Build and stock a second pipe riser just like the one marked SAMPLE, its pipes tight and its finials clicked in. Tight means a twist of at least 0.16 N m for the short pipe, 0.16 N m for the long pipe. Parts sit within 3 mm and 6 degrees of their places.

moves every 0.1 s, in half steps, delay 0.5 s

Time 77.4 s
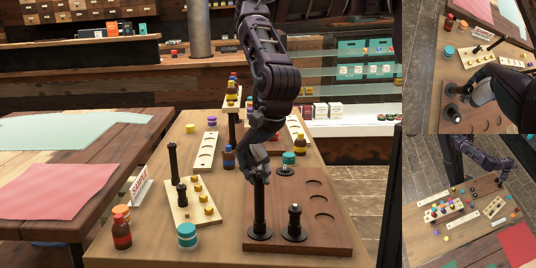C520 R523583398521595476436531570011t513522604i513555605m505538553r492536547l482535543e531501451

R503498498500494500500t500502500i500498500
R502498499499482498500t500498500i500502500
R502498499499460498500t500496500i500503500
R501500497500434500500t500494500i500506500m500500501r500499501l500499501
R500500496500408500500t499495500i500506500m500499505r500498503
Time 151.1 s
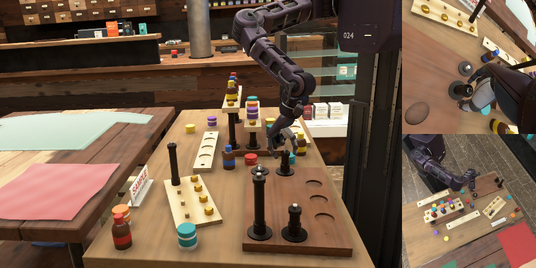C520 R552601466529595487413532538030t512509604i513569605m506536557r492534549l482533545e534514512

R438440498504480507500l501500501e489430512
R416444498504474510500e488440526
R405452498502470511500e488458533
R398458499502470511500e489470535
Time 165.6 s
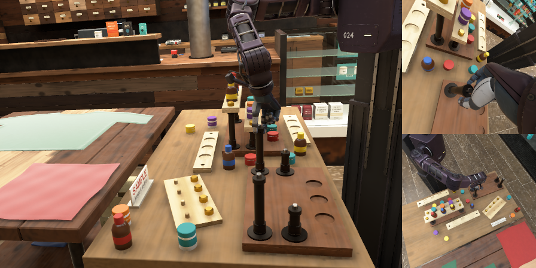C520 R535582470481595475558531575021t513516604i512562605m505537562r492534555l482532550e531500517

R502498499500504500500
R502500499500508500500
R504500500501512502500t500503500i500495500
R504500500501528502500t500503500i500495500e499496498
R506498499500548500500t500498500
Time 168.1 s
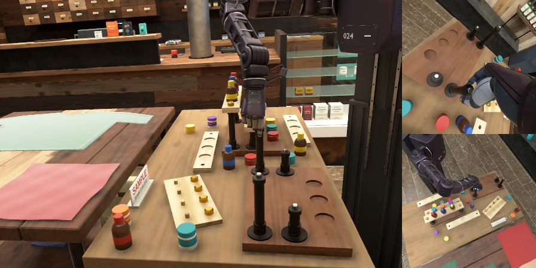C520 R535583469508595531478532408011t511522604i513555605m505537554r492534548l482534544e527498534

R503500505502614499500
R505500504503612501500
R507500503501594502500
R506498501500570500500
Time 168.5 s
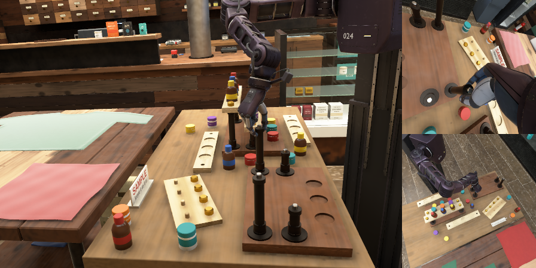C520 R535583469529595512413531462012t513522604i513554605m505538553r492535547l482535543e527502531

R506498501500540500500
hold
R504500500500502500500
hold
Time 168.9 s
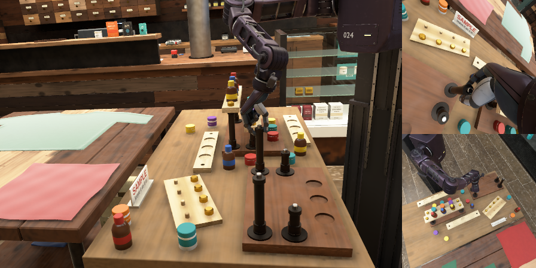C520 R535583469528595487413531539012t513522604i513554605m505538553r492535547l482535543e529503524

hold
R503498498500494500500t501510498i501491498e501488494
R503498498500484500500t500501500i500499500
R503500498500464500500t500498500i500502500
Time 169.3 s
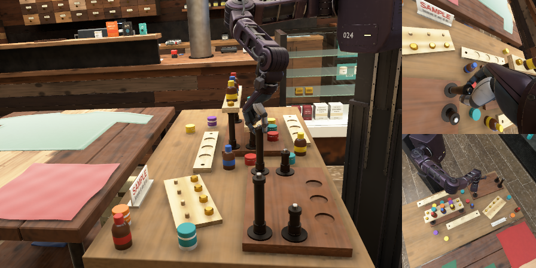C520 R535583469522595478431531565012t513522604i513554605m505538553r492535547l482535543e529505523

R501500497499442498500t500496500i500503500
R501500497501416497500t499494500i500505500m500499502r500500501l500500501
R501498494500396500500i500506500m500499505r500498503l500499503
R503498493500388500500t500498500i500504500r500499505l501497504
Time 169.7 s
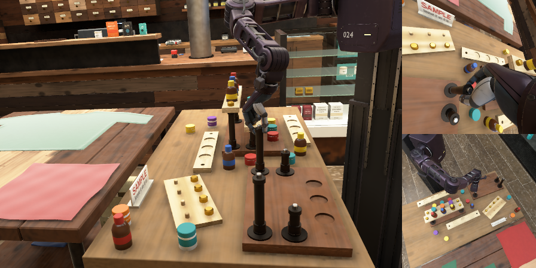C520 R535583469523595479429531563012t513521604i513555605m505538553r492535547l482535543e529504522

R504498495500388500500m500500505l500499503
R504498495500386500500t500501500m500500505r500500502
R505500497500386500500r500500502l500500501
R505500497498386501500m500500503l500500501
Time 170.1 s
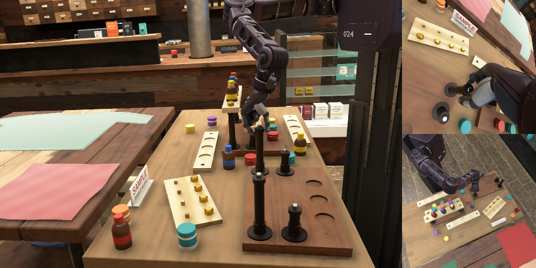C520 R535583469531595493408532523019t513517604i513560606m505537554r492535548l482535543e529502525

R507498496498386501500r500500502l500500501
R508498497500386500500r500500502l500500501
R506498499500388500500l501499503
R506498499500386500500
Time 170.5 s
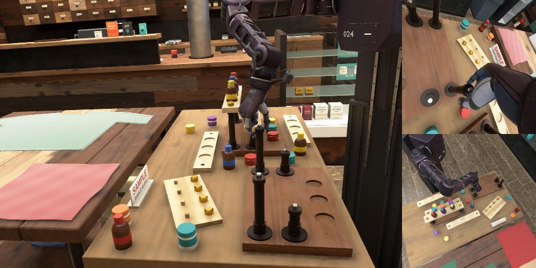C520 R535583469528595515415532457021t513516604i513563606m505537559r492534552l482534547e527500530

R507500500500386500500l500500501
R507500503500386500500
R507500503500386500500
R507500503500384500500e504524483
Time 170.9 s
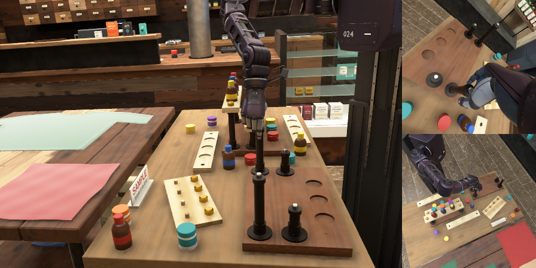C520 R535583469506595531483532407021t513516604i513563606m505537562r492534555l482533548e527498533

R505500504500384500500l501500501
R502498503501386502500
R503498505501386502500e508500464
R503500505500386500500
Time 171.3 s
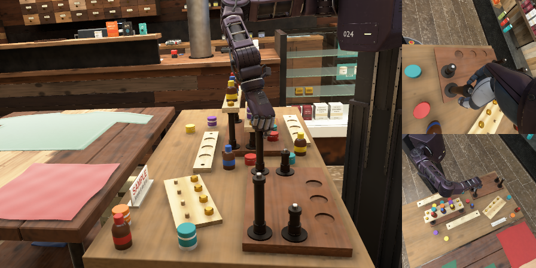C520 R535583469482595526555532423021t513516604i513563606m505537562r492534555l482533550e527501533

R500500504500386500500e509488461
R499500503500386500500e511472460
R498498501501390502500e511468465
R501498502501410502500
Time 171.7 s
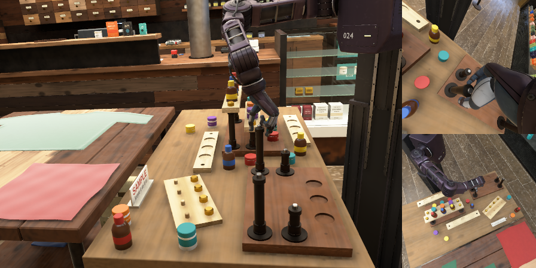C520 R535583470468595504594532488021t513516604i513563606m505537562r492534555l482533550e528506528

R501500502500432500500e506486482
R501498502500464500500
R502498499
hold
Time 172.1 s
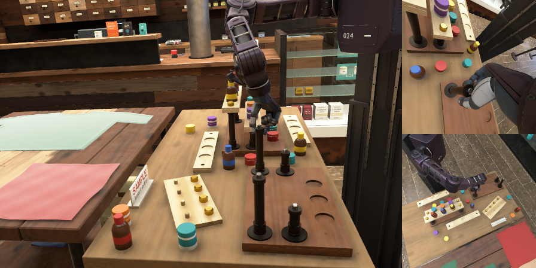C520 R535583470476595480573532561021t513516604i513563606m505537562r492534555l483533550e530503520

R502500499500500500500
hold
hold
R503498498501502502500t500505500i500494500
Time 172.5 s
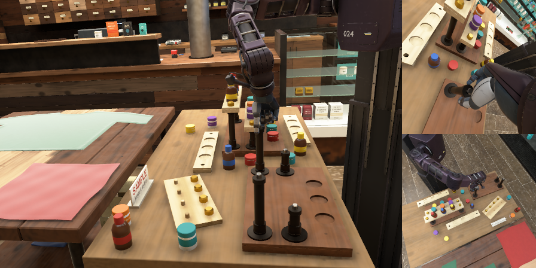C520 R535583470486595472543532585021t513516604i513563606m505537562r492534555l483533550e531500517

R503498498500504500500
R503498498500506500500i500494500
R502498499500512500500t500504500i500494500
R504498500500528500500t500499500i500494500
R506500499500548500500t500503499i500495498e497502507
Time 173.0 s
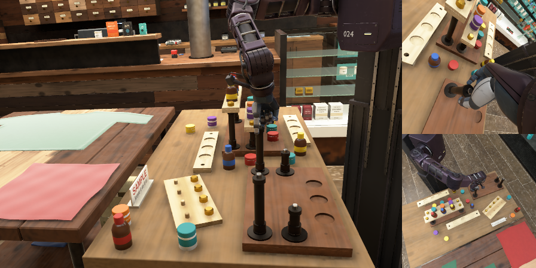C520 R535583470486595472543531585021t513516604i513563606m505537562r492534555l483533550e531500517

R505500497498576501500t501511497i501489496m500500498r500500498l500500498
R504500495498600501500t502519495i502484494m500500497e493500519
R504498495500612500500t503519495i503484495r500500497
R504498495500616500500i503483495m500500497l500500498e490494525
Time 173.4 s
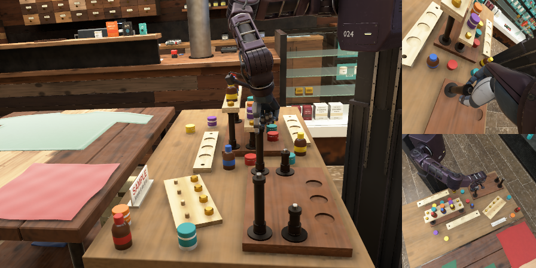C520 R535583470484595473549531582014t513520605i513557606m505537562r492534555l483533550e531500516

R504498495500616500500m500500497r500500498
R502498496500616500500i502483494r500500498l501500498
R501500494498614501500m500500497r500500498l501500498
R500500496498614501500e492494533
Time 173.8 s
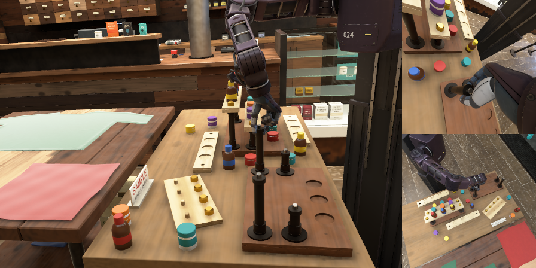C520 R535583470473595483581532550012t512521604i513555605m505537561r492534554l482533549e530501519

R499498498500614500500m500500498r500500498l500500498e493498537
R499498498500614500500m500500498r500500498l500500498e494502532
R499500498501616502500e495506529
R499500498499614503500
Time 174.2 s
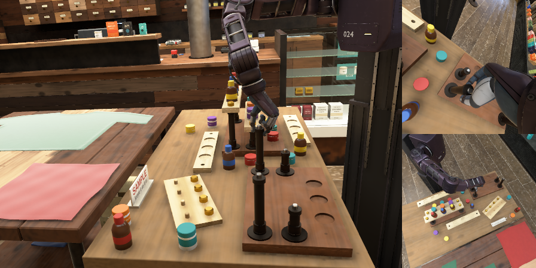C520 R535583469470595509591532474011t511522604i513554605m505537557r492534552l482533547e528499525

R498500501498616501500t504517495m500501499r499501499l500501499
R498500501500616500500
R499500503501616502500
R499500503501616502500
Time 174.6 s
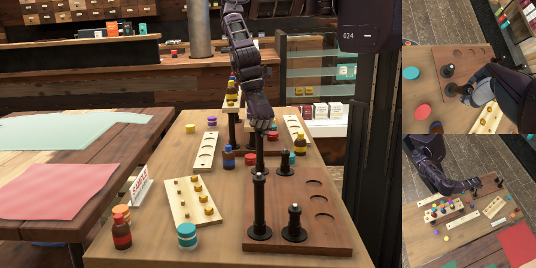C520 R535583469489595530534532412011t512522604i513555605m506537554r492534549l483533544e527499531

R500500504501616502500e502516485
R502500503501616502500t504518495r500501499l500501499e504506472
R502500503503616501500e507502465
R503500505502614499500e508482453
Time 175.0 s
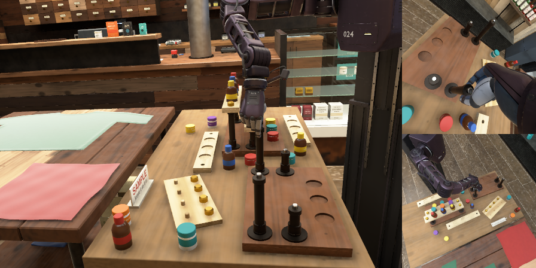C520 R535583469515595528458532415012t512522604i513554605m506538553r492534548l482534543e527500534

R505500504503614501500
R505500504503612501500
R505500504503592501500
R504500502500568500500
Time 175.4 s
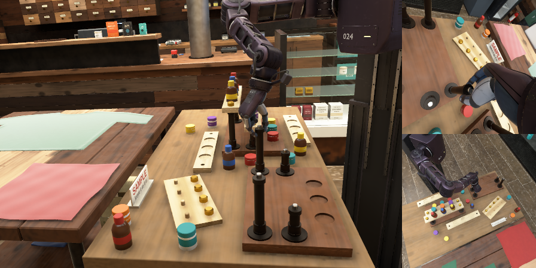C520 R535583469530595508409531474012t512522604i513554605m506538553r491535547l482535543e527503531

R504500500500538500500
hold
hold
hold
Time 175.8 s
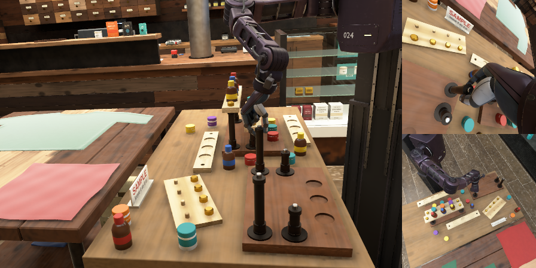C520 R535583469527595484418532547012t513522604i513555605m506538553r492535547l482535542e529503524

R503498498500494500500t502509498i501492498e501490494
R503498498500486500500t500499500i500499500e501476490
R502500496500464500500t500498500i500502500e503464489
R501500497500442500500t500496500i500504500e503458493
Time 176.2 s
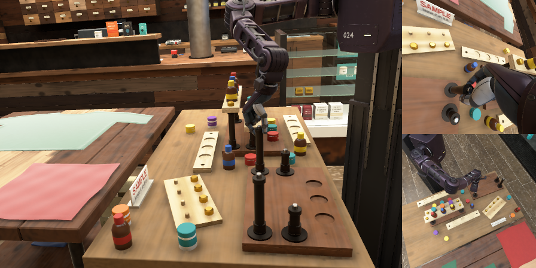C520 R535583469523595478431532565012t513522604i513555605m506538553r492535547l482535542e529505523

R502498496500416500500t499495500i500505500m500499502r500500501l500499501
R502498496502398499500i500505500m500499505r500499505l500498504
R500496496500388500500m500498506r500499504l500499503
R502500496500386500500t500499500m500499506l501498503e489508540
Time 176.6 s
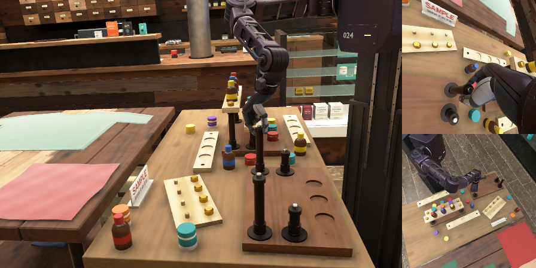C520 R535583469524595480426531559013t513521605i513556605m506538553r492535547l482535542e529503522

R505500497500388500500m500500504r500500502l501499504
R505500497500388500500m500501503
R507498496500388500500r500500502e493508535
R507498496498386501500r500500502e495510526
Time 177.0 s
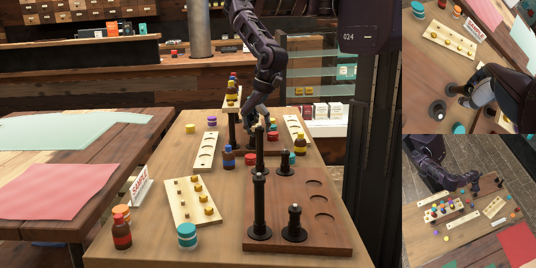C520 R535583469531595495406532514020t513517605i513561605m506537555r492535548l482534544e529496523

R506500499500384500500l500500501e498498513
R506500499500386500500r500500502
R506498499500386500500
R507498500498386501500
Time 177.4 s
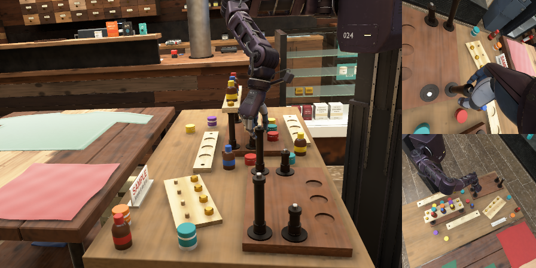C520 R535583469523595522432532434021t513516605i513563605m506537561r492534552l482532549e527497530

R507500503500386500500
R507500503500384500500
R507500503500384500500e504526483
R505500504500386500500
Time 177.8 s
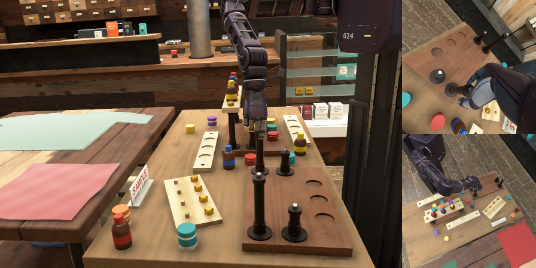C520 R535583469503595532492532406022t513516605i513563605m506537562r492534554l482532550e527497532

R505498504500384500500
R503498505500386500500e508502467
R502500503501386502500
R499500503501386502500e510486463
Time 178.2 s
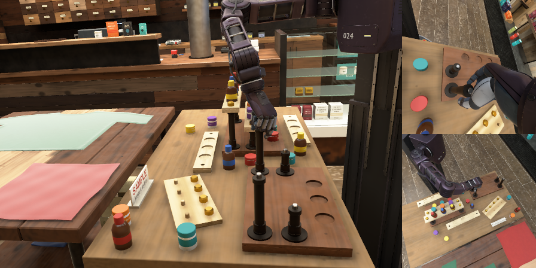C520 R535583469479595524563532429022t513516605i513563605m506537562r492534555l482532550e527503532

R500500504500386500500e511470460
R499498503500390500500e511468460
R499498503501410502500
R500498500501434502500e507486484
